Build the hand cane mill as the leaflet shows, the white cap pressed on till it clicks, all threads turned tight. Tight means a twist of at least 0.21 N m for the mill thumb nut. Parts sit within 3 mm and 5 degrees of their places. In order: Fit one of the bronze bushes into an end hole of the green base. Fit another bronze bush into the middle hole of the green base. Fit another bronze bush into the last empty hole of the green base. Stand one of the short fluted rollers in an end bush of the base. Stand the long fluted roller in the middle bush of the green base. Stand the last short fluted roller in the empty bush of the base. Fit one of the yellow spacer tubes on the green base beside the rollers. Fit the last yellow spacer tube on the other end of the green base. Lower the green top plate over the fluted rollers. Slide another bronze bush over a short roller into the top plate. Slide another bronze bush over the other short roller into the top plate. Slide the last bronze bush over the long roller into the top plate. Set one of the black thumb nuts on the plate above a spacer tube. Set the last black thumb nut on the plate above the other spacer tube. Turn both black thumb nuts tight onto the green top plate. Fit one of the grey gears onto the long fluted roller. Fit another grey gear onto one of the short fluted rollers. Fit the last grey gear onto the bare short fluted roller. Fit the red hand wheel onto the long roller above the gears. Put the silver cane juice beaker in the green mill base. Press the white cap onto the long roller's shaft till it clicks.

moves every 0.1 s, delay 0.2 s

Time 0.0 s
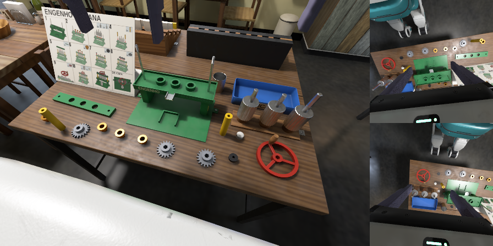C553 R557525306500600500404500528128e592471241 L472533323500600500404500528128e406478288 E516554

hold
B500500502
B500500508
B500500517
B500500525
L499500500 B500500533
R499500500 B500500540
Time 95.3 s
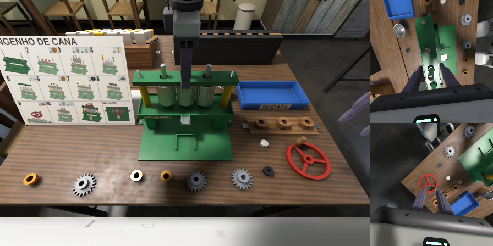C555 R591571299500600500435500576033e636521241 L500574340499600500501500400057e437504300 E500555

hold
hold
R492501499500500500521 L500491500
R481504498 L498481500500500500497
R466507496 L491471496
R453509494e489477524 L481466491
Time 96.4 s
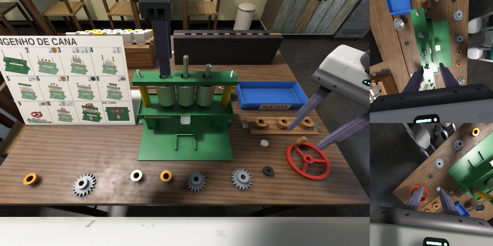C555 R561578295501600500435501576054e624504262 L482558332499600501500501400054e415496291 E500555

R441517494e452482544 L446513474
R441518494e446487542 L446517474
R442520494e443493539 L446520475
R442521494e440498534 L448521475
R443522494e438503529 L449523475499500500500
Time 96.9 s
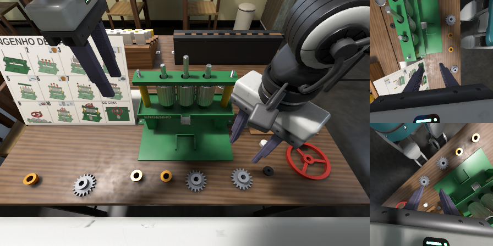C555 R528587291501600500435501576054e595495286 L452564318500600501501501400054e386502275 E500555

R444524494e438508524 L450525476
R445526495e440513519 L450526476
R450529496e444517513 L451528477
R457530496 L452529477
R468529498 L452530477
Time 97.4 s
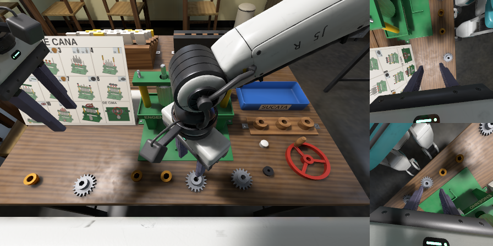C555 R498601287501600499435501576054e560500298 L424578304500600501500501400054e366519251 E500555

R480526499 L453532478
R490519500 L454534479
R497512501 L456535479
R500506501 L460535480e504524459
R500502500 L465535483
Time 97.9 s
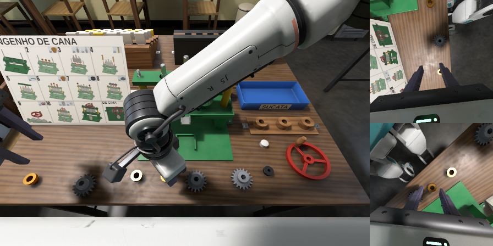C555 R485615286500600500435500576054e548508300 L397596292500600500500500400054e362537223 E500555

L474533488
L483528492
L492520496
L497512499
L499506500500500500500
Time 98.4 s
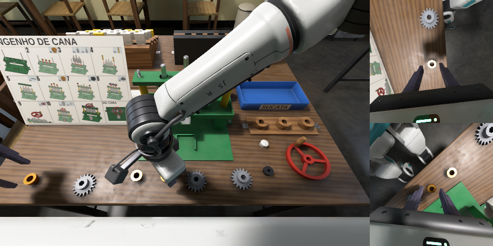C555 R485616286500600500435500576054e548509301 L383613284500600500500500400054e364543211 E500555

hold
hold
hold
hold
R500508501
R500516502
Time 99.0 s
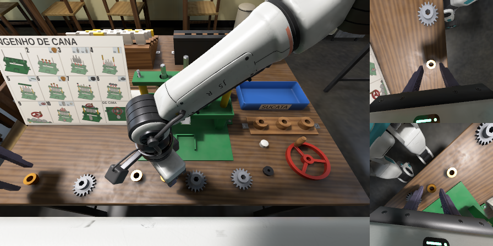C555 R485616286500600500435500576054e548509301 L382616284500600500500500400054e364542211 E500555

R500517501
R500512501
R500507500
hold
hold
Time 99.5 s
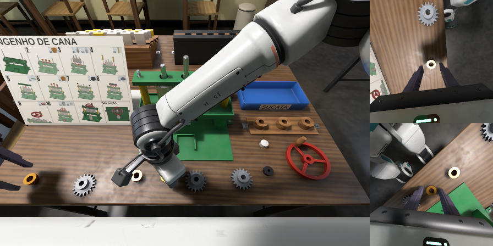C555 R485623287500600500435500576054e546513302 L382616284500600500500500400054e364542212 E500555

R500499500500500500460
R500499500500500500460
R500500500500500500460
hold
R500500500500500500460
R500500500500500500490
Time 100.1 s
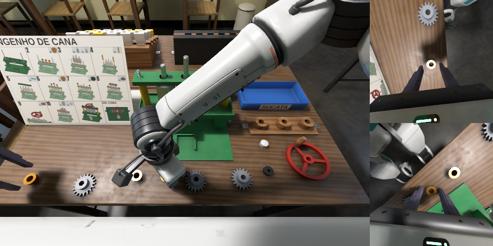C555 R485623287500600500435500576035e546513302 L382616284500600500500500400054e364542212 E500555

R500500500500500500490
R500500500500500500490
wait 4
R500492501
R501481502
R504465506
R507452512
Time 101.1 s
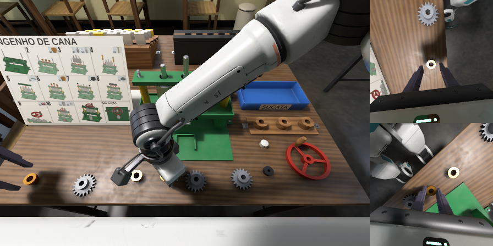C555 R486619287500600500436500576032e547511301 L382616284500600500500500400054e364542211 E500555

R510446517e527473492
R512446521e527475491
R514447525
R515448528
R517450530
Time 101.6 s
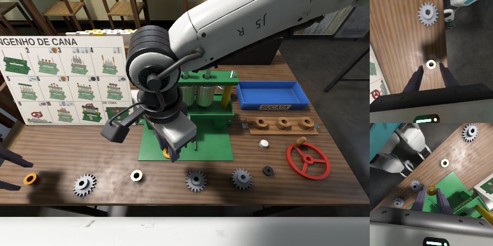C555 R491590297499600500435500576032e563498297 L382616284500600500500500400054e364542212 E500555

R518453533
R519455535
R520457537e511491492
R522460540e507492493
R523464542
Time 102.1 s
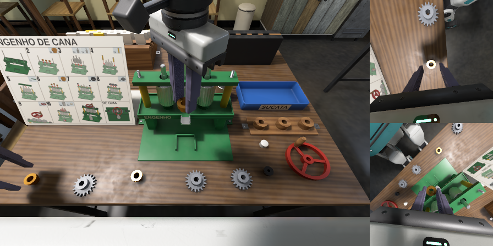C555 R501563316499600499435500576032e573492293 L382616284500600500500500400054e364542211 E500555

R523473542
R522484539
R517499531
R512511522
R506514512
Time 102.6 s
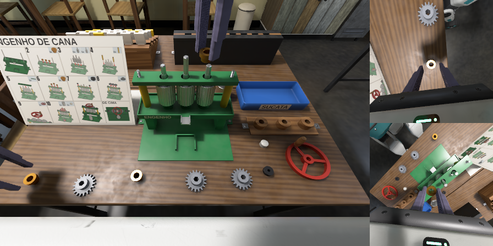C555 R513551337499600499435500576032e574494293 L382616284500600500500500400054e364542211 E500555

R502512504
hold
hold
hold
hold
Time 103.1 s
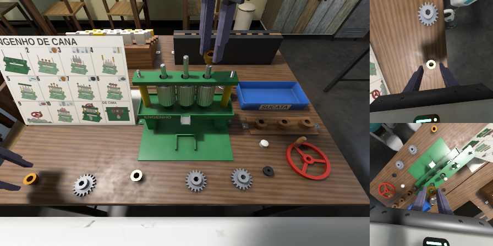C555 R515556340500600500435500576032e574496295 L382616284500600500500500400054e364542211 E500555

R499504500
R499507501
R500508501
R500507500
R500508500
R500508500
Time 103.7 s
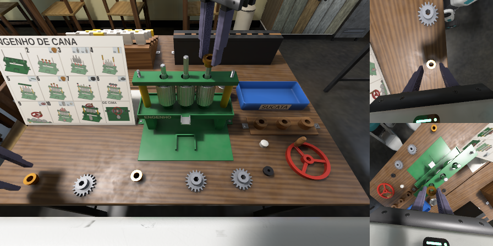C555 R515559341500600500435500576032e575497295 L382616284500600500500500400054e364542211 E500555

R500505500
hold
hold
R500506500
R500514500
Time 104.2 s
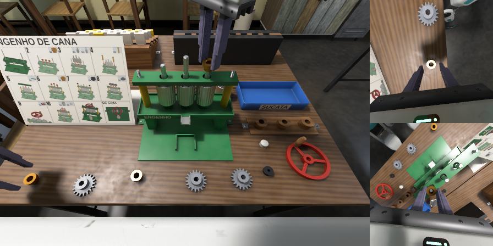C555 R515562341500600500435500576032e575498296 L382616284500600500500500400054e364542212 E500555

R500518500e503504501
R500518500
R500514500 L500500500
R500510500
R500505500
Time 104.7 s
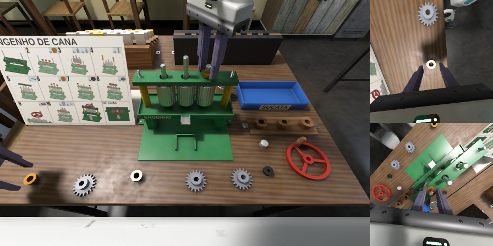C555 R515570341500600500435500576032e576501297 L382616284500600500500500400054e364542212 E500555

hold
R500503500500500500500
hold
R500504500
R500507500
R500509500
R500510500
hold
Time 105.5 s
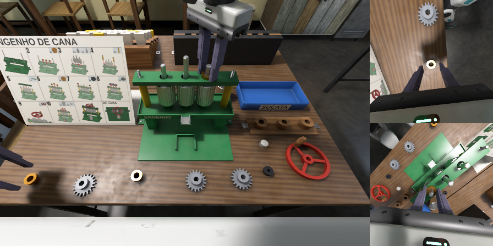C554 R515571341499600500436499577032e576502297 L382616285500600500500500400054e364542212 E500555

hold
R500506500
R500502500499500500510
R500501499499500500509
hold
hold
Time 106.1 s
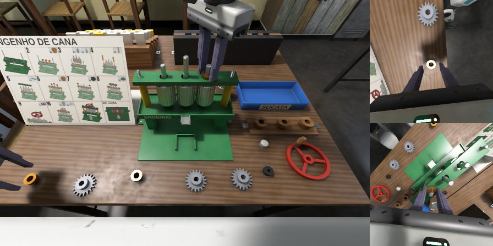C555 R515571341499600500436500577032e577501297 L382616284500600500500500400054e364542212 E500555

hold
hold
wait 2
R500492501 L502508500
R500483500 L503516500
R500472499 L502516500
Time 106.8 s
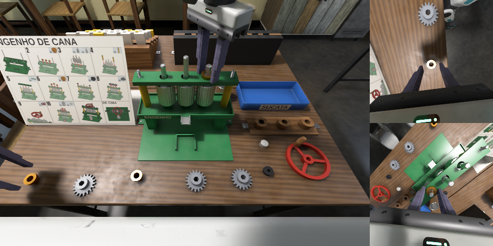C555 R515570341499600500436500577041e576501297 L383617284500600500500500400054e364542212 E500555

R503465498 L500512500499500500460
R514469492 L500507500499500500460
R527477486e525487485 L500502500500500500460
R540488479e539491480
R548498474
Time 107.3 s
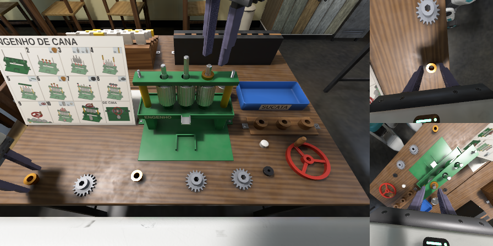C555 R521554337499600500436499577041e581494292 L383623284500600499500499400054e363541214 E500555

R550506472 L500500500500500500463
R550511472
R550514472
R550516472e543515467
R550518473
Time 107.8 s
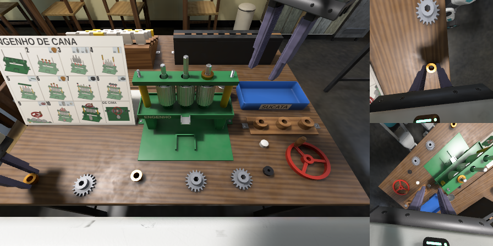C555 R548557322499600500436499577041e609499277 L383623284500600499500499400033e363541214 E500555

R549518473
R549518473
R548517473
R546516474
R542513476
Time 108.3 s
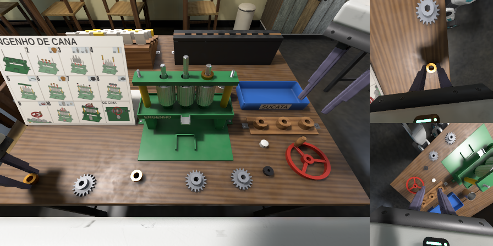C555 R576567307499600500436499577041e630513255 L383623284500600499500499400033e363541214 E500555

R531508483
R520504490
R510501496 L500500501
R503500499
R500500500500500499500
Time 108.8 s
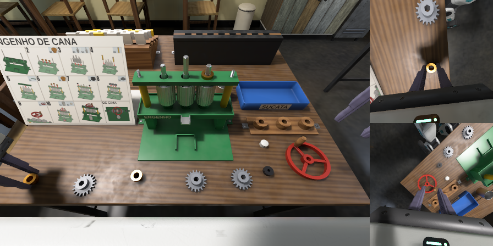C555 R591571299499600500436499577041e636524242 L383623284500600499500499400033e363541214 E500555

hold
L500498500
L502491501
L505482503
L514471508
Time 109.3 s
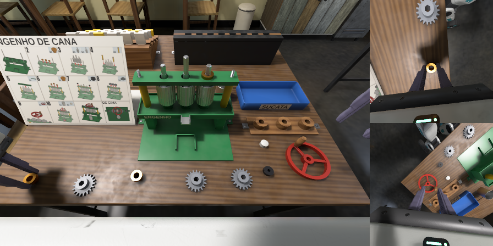C555 R591571299500600500436500577041e636524242 L383621285500600499500499400033e363541214 E500555

L524460513
L532456517
L537457520
L539459522
L540461522
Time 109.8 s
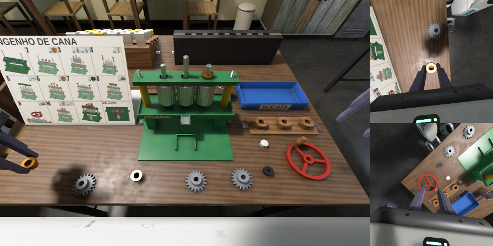C555 R591571299500600500436500577041e636523242 L397600292500600499500499400033e362535227 E500555

L541462523e507470545
L542463524e513466547
L543465524e518465545
L544466524
L545467525
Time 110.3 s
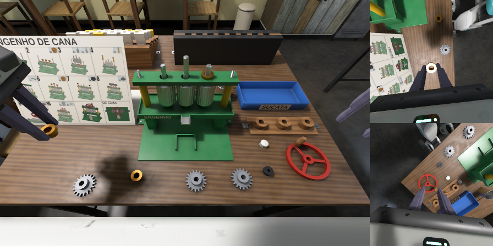C555 R591571299500600500436500577041e636523242 L421579305499600499500499400033e368518253 E500555

L546468525
L546469525
L546471526e538474532
L547473526e542476530
L548475527e544480528
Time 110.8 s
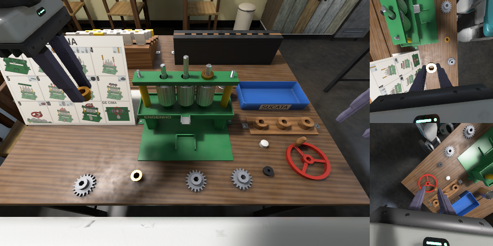C555 R591571299500600500436500577041e636523242 L446561319500600499500499400033e387502275 E500555

L550478527e548484526
L550481528e550488523
L548488527
L545496525
L534507520502500499500
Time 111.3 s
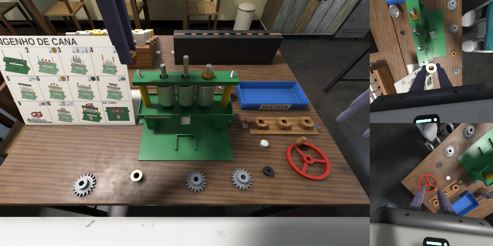C555 R591571299500600500436500577041e636524242 L474550334500600498501498400033e415494290 E500555

L522515514
L510516507
L503512503
L500507501
hold
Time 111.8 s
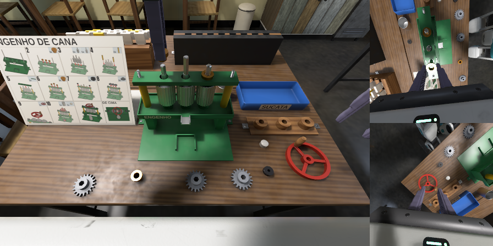C555 R591571299500600500436500577041e636524242 L485556341501600500501500400033e426497295 E500555

hold
hold
L499503499
L499506499500500501500
L499507499
L500507499
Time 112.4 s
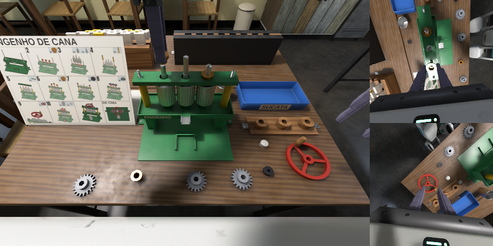C555 R591571299500600500436500577041e636524242 L485557341500600500501500400033e425498296 E500555

L500507500
L500507500
L500505500
hold
hold
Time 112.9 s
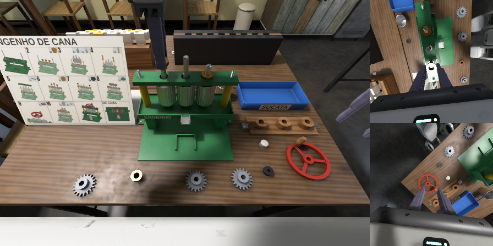C555 R591571299500600500436500577041e636524242 L485561340500600500501500400033e424499296 E500555

hold
L500506500e500500500
L500513500e499502501
L500517500e498506502
L500518500e498507503
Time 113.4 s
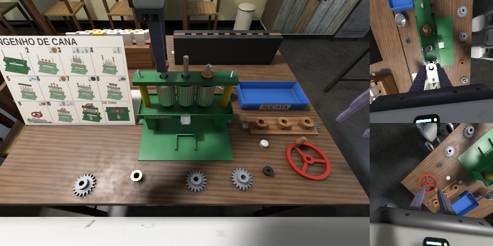C555 R591571299500600500436500577041e636524242 L485564340500600500500500400033e424500296 E500555

L500515500e498506502
L499510500e499504502
L499505500e499502501
hold
hold
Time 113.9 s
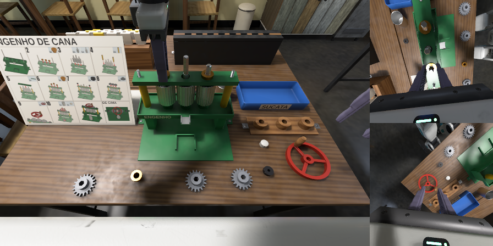C554 R591571299500600500436500577041e636524242 L485571341500600500500500400033e423502297 E500555

L499505500
L499508500
L499509500
hold
hold
L499504500
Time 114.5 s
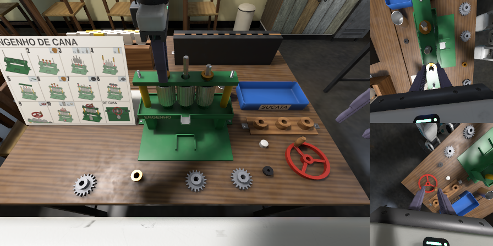C554 R591571299500600500436500577041e636524242 L485571341500600501501501400033e423503298 E500555

L499501500499501500510
L499500500499501500508
hold
hold
hold
hold
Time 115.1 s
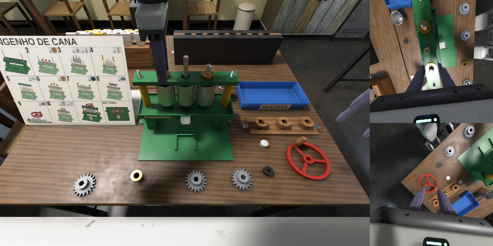C555 R591571299500600500436500577041e636524242 L485571340500600500500500400043e423503297 E500555

hold
hold
L500491500
L500480500500500500513
L500471498500501500500
L498467494500503500500
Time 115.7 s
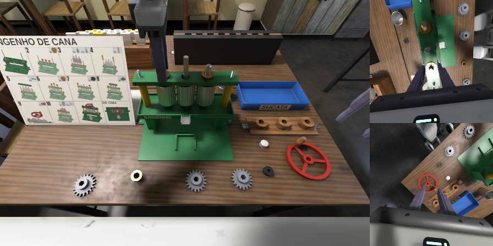C555 R591571299500600500436500577041e636524242 L485567341500600500500500400041e423501297 E500555

L493476483500509501500e490486490
L487490469500515500500e476490488
L482509458500517500500e464499487
L479524452500517500500e460506487
L480534451499516500500
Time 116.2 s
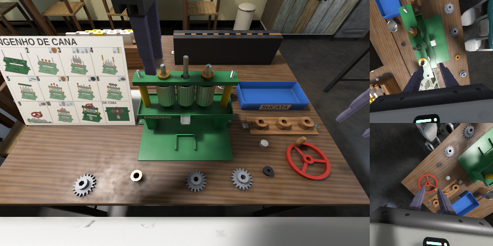C555 R591571299500600500436500577041e636524242 L479558328500600501480501402054e414496291 E500555

L481540453499514500500
L482544457499513500500
L483547460499512500500
L485549463499512500500e483519496
L486551466499511500500
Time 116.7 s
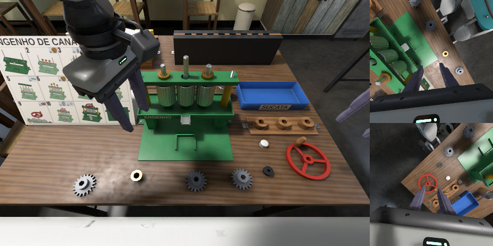C555 R591571299500600500436500577041e636524242 L469581303500600501454501411054e396505286 E500555

L488551471499511500500
L491550477499510500500
L494543484500507500500
L496535490500505500500e501516505
L498524495
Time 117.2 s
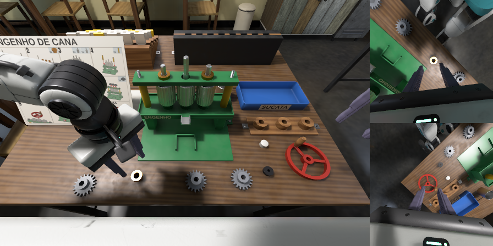C555 R591571299500600500436500577041e636524242 L463608288500600500438500422054e391518287 E500555

L499514499
L500506500
hold
hold
hold
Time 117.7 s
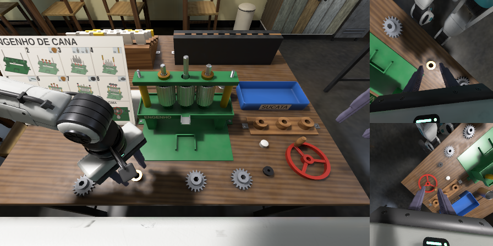C555 R591571299500600500436500577041e636524242 L463616287500600500436500423054e392522288 E500555

hold
L500508502
L500516502500500501500
L500516501
L500512500
L500507500
L500502500
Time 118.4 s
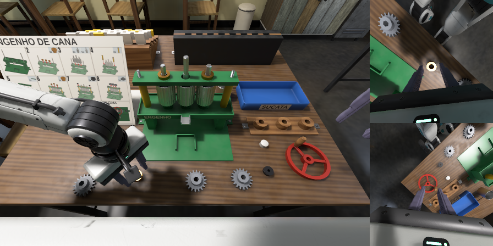C555 R591571299500600500436500577041e636524242 L463621287499600500436499423054e394526290 E500555

hold
L500500500500500500460
L500500500500500500460
L500500500500500500460
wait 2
L500500500500500500465
hold
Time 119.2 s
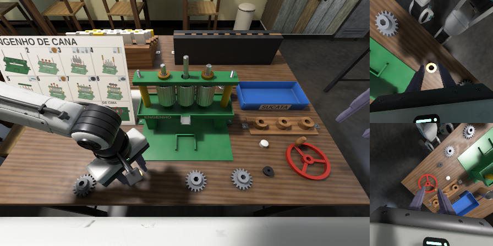C555 R591571299500600500436500577041e636524242 L462623287499600500436499423033e394526290 E500555

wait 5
L500492501
L501482502
L504468505
L507455509e500471495
L510449514e505469496
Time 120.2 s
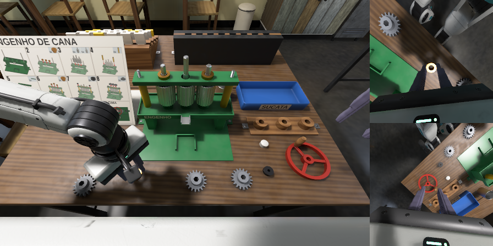C555 R591571299500600500436500577041e636524242 L463617288499600500436499423032e393522289 E500555

L513448518e506472497
L515448522e510475499
L517449524e513478501
L519451525e517479503
L519453527e520480504
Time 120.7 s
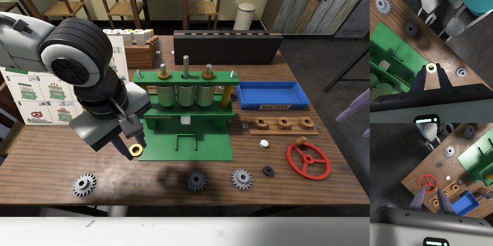C555 R591571299500600500436500577041e636524242 L470588298499600500436499423032e398506288 E500555

L520455530e523482505
L522456531e526484506
L523458533e530485506
L524460535
L525463537
